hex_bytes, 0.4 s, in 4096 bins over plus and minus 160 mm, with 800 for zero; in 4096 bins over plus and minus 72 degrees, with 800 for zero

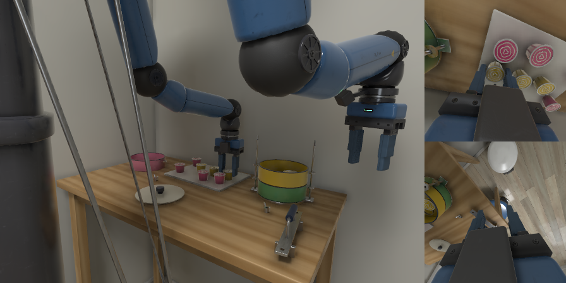R 335 135 524, 0 100 0, 51 0 -86, 50. L 63 278 885, -1 100 0, -87 0 49, 41. Base. Camera 317, 0 19 98, 100 -2 0

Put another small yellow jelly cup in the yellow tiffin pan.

8008008008008008007857E57975DF8077F379C94C800800800
